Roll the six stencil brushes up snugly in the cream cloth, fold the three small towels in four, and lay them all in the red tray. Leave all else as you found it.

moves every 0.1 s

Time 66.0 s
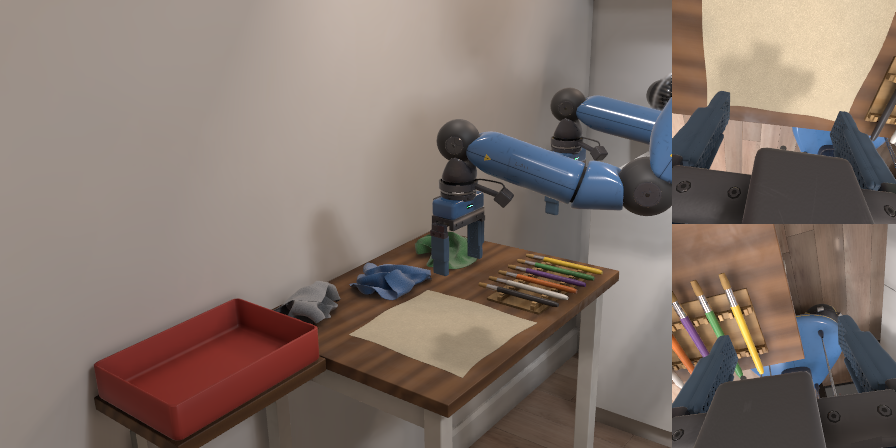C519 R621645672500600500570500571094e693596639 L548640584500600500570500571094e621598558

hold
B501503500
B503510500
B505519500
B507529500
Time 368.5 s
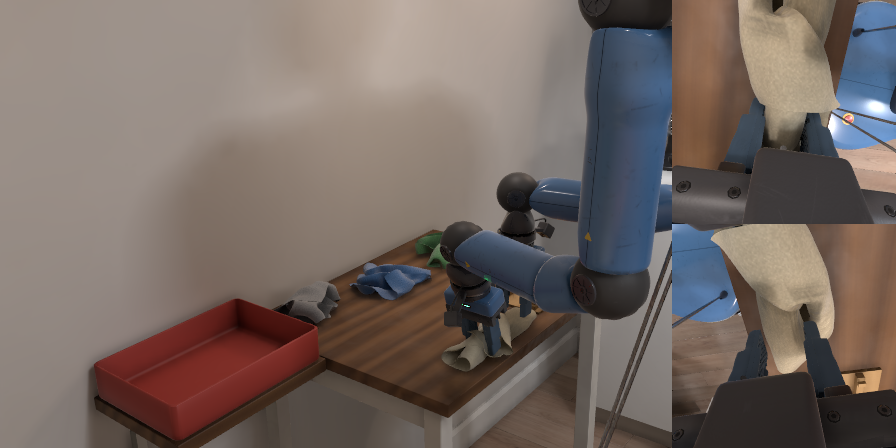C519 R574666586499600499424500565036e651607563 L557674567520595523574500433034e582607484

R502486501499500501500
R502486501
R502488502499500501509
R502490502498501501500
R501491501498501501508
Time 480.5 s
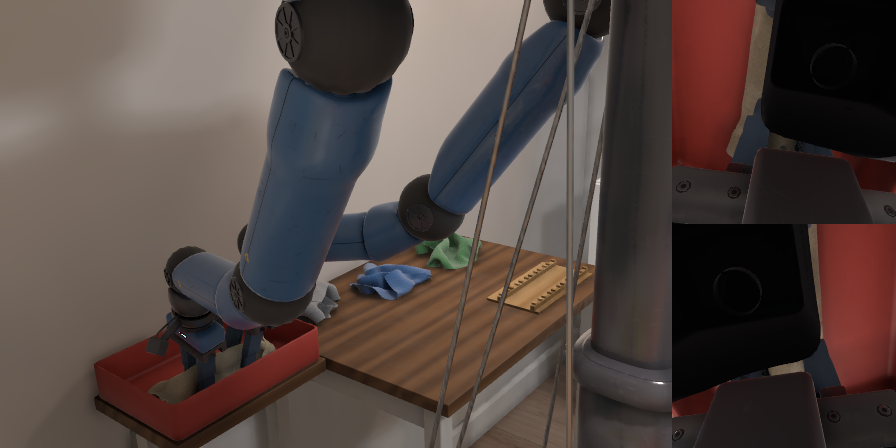C519 R446671560476597506428478565031e528590521 L431671543492597524572522435027e475593462

R503499497497500497500 L503499497497500497500
R504499497496500497500 L503499496496500497500
R504500497497500497500 L503499496497500497500
R504500497497500497503 L504499497497500497500
R504500496497500497500 L504500497497500497500
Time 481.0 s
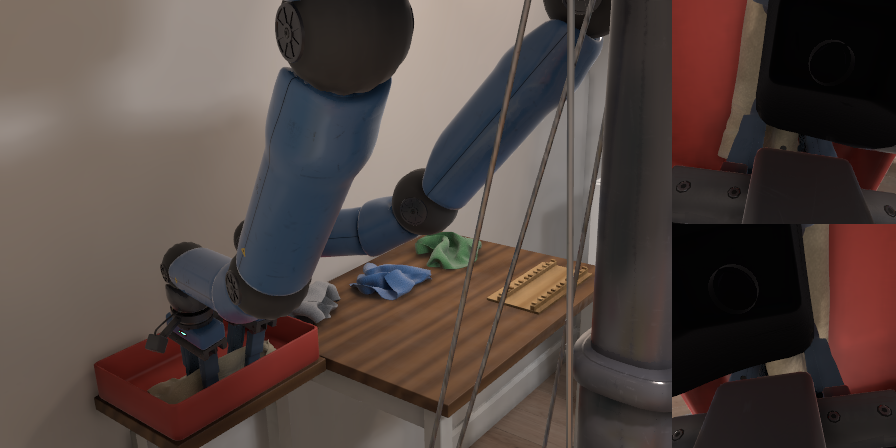C519 R448670558482598500426486566034e526588522 L433670542498598518574514434032e473591464

R504499496497500497500 L504500496497500497504
R503499496497500497500 L504500495497500497500
R504499496497500497503 L504499496497500497505
R504499496497500497500 L503499497497500497500
R504500496498500497500 L503499497498500497500
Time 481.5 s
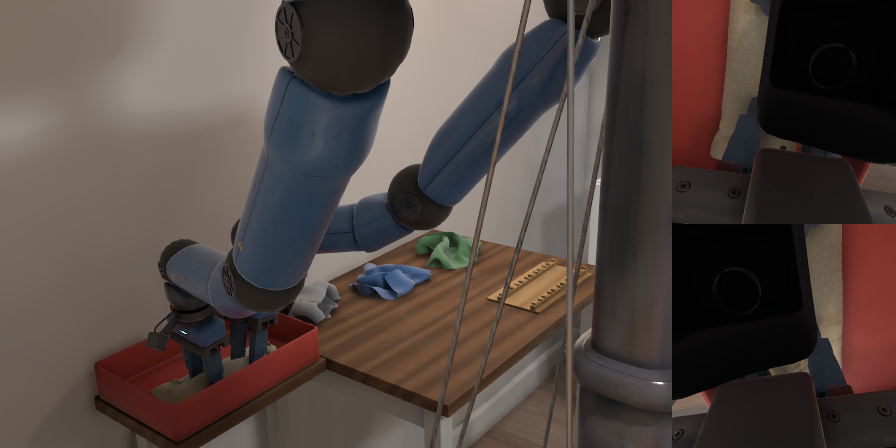C519 R450670556488599495426494567037e525587523 L435670540503599513574506433037e472590466

R503499497498500498500 L503499496498500498500
R503499497498500498500 L503500496498500498500
R503499498 L504500497498500498500
R503500497499500498500 L503500497498500498503
R503500497498500498500 L503500497
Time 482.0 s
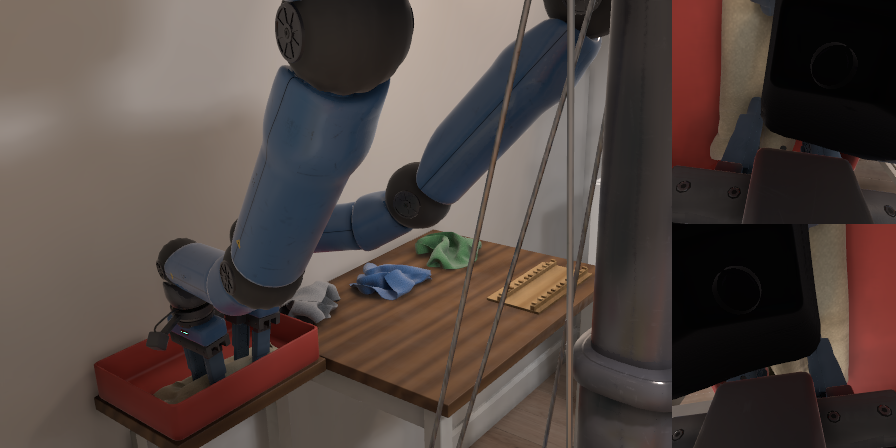C519 R452670554491599492426499567037e524586523 L437670538507599509574501433037e472589466

R502500498498500499500 L502500498499500499500
R502500498 L502500498499500499500
hold
hold
R500500500
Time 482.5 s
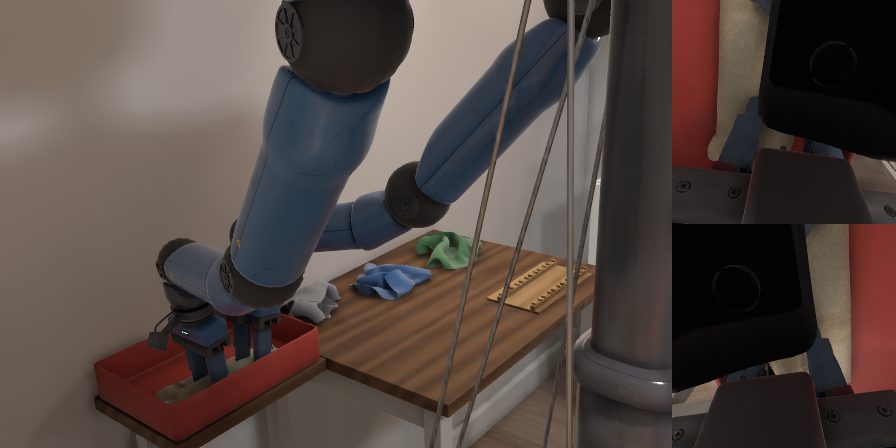C519 R453670554492599490426501567037e524586524 L438670537509599508574499433040e472589466

hold
hold
hold
R500496500500500500503 L500497500
R500493500500500500505 L500493500500500500503
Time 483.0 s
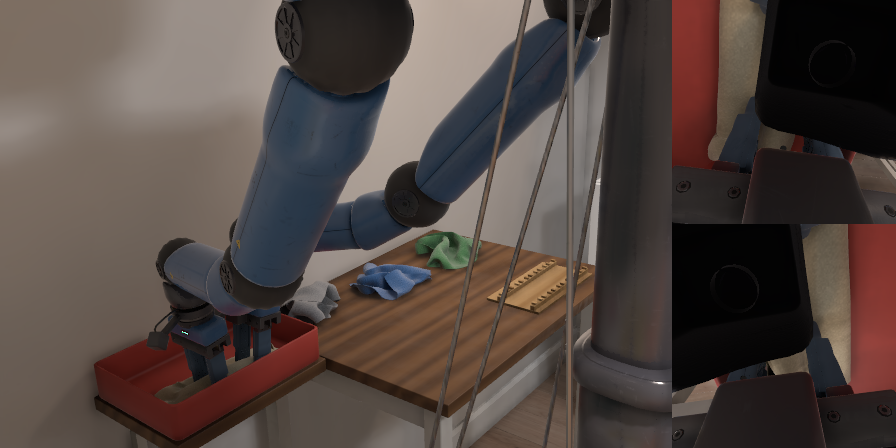C519 R452670554492599490426501567037e524586524 L437669537509599508574499433040e472589466

R500492500 L500492500
R499491500501500500507 L500492501500500500504
R499491501 L499492501
R499492501500500500510 L499491501501500500510
R499492502 L498492501
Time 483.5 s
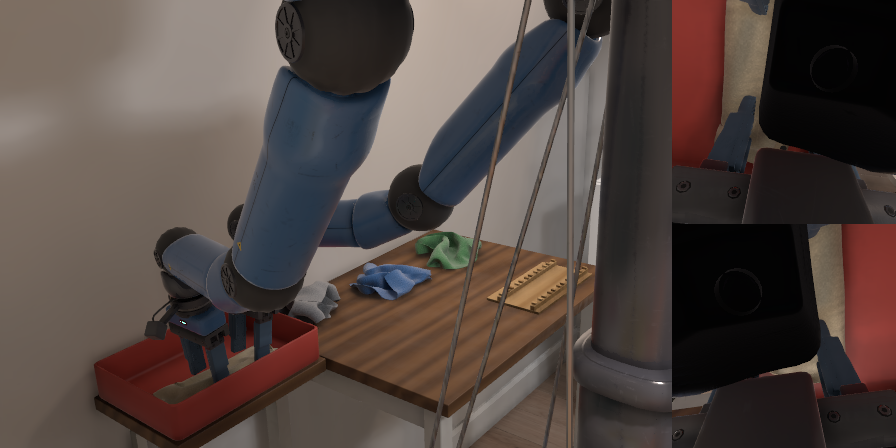C519 R452665554492599491426500567054e525587523 L437665538509599509574499433054e472590465

R498492502500500500510 L497492503500500500510
R497492503 L497491504
R496492504500500500509 L497491504500500500510
R496491504 L496492504
R495491504500500500510 L496492504500500500510
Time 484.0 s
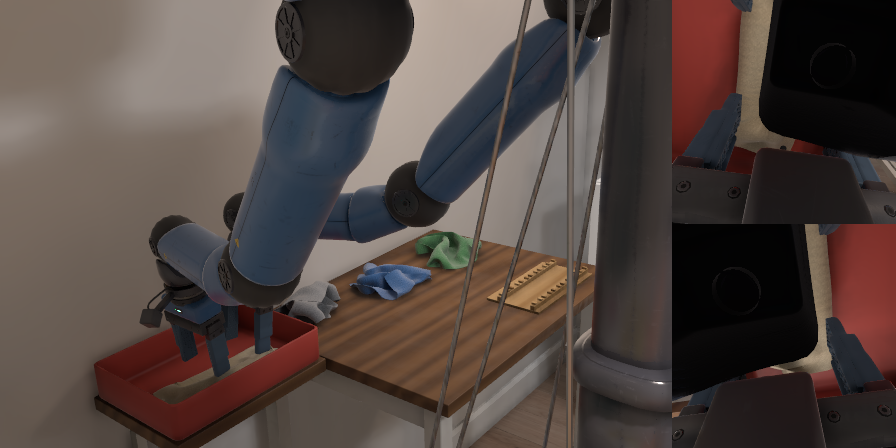C519 R451661556492599491426500567074e524586524 L436661539508599509574500433074e471588467

R495491504 L496492504
R496492504 L495492504
R497495503 L497495502
R499498501
hold
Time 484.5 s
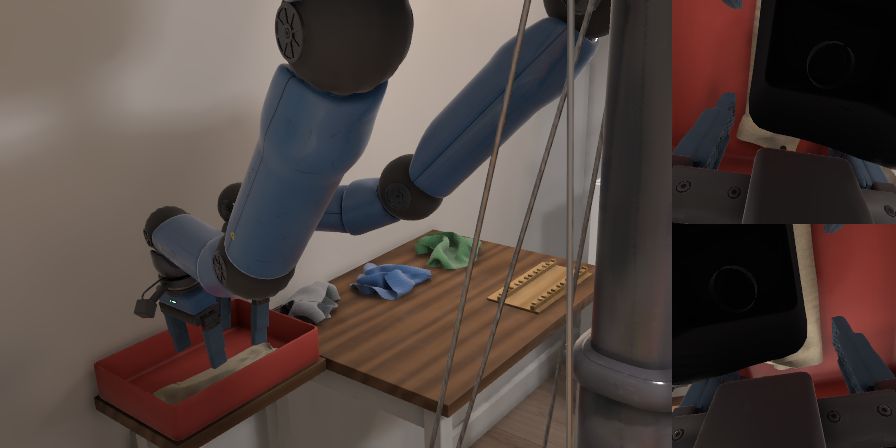C519 R448657558492599491426501567084e522584525 L434658541509599509574499433084e469587468

hold
L500499500
R501500501500500500503 L499499499
R507500507 L493499493
R513499514 L487499486500500501503
R515499517501500500500 L484499483
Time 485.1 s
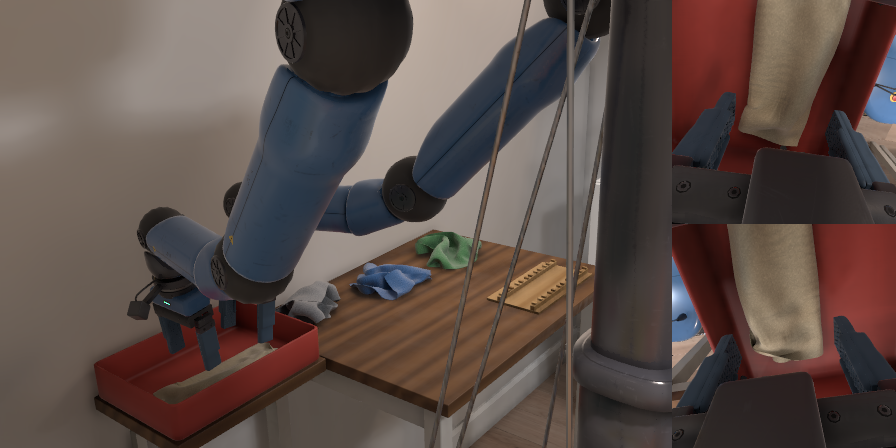C519 R451657561492599491426501567087e524585526 L431657538508599509574500433084e469588466

R515499517 L483499482500500501504
R516499517 L483498482
R516499517500499500503 L483499482499500500506
R515499517 L483499483
R514499516501500499500 L485499485499500501500
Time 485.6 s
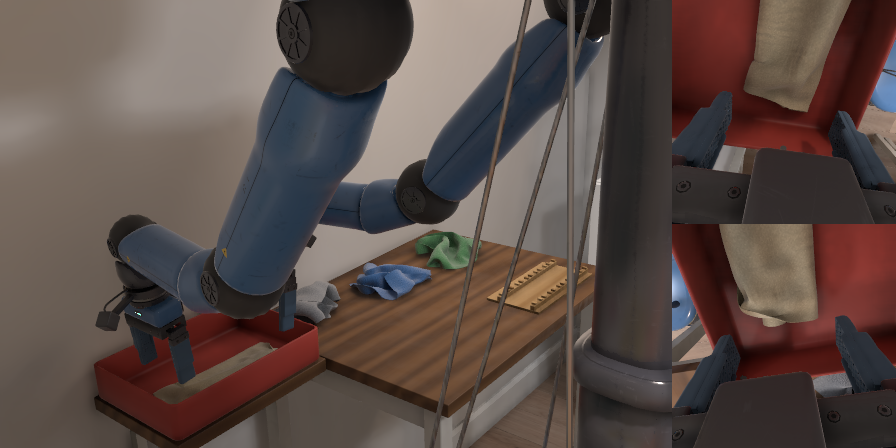C519 R459657569492599491425500566090e529587529 L422657529507599508574500433090e466590461

R509499510 L491499490
R503499503500500500500
hold
hold
R490502492 L508502511501500500497
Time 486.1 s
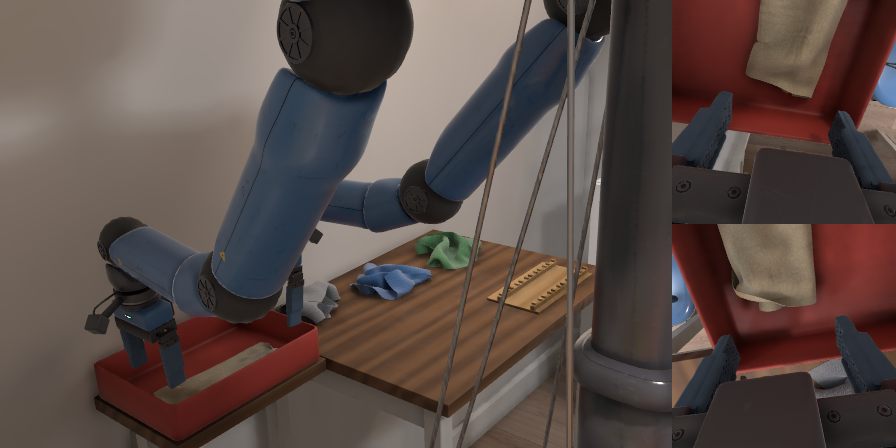C519 R462657573493599492425500567090e530587530 L419657526507599508574500433090e466590460

R481504484500501500496 L515504522
R478505481 L517505525500501499500
R480506483500501501494 L516505523
R482506484 L515506521501501499497
R483506485499501501500 L514507518501501500495
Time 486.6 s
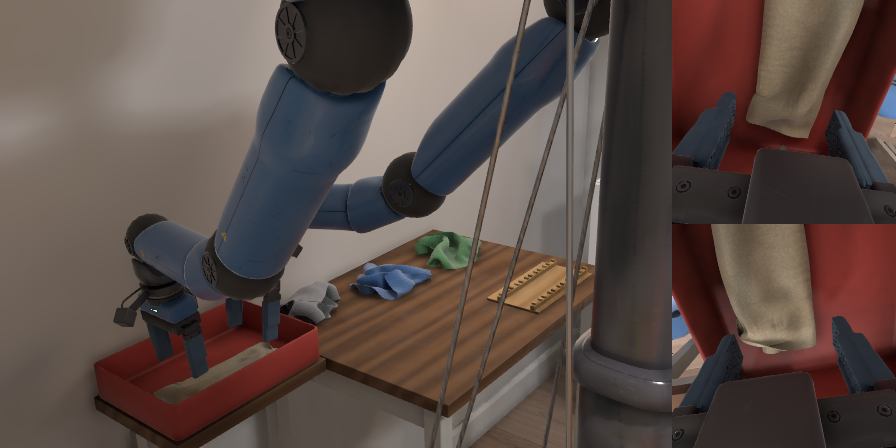C519 R451660564492599492426500568084e523583528 L427660538508599508573500432084e466586468

R486507487 L511506516501501500500
R488507490500501500500 L509507513
R493509495500501500500 L505509508
R497512499500500500496 L501512503
R500514500 L500514501
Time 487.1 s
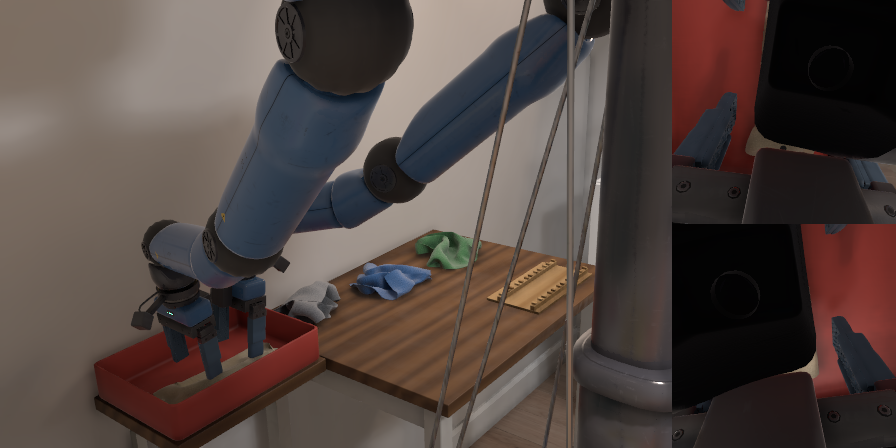C519 R446665560492599491427500569084e516577529 L431665544508599509573500431082e466581474

R500513500 L500513500500500500497
R500507500 L500507500
L500502500
R500500500
hold
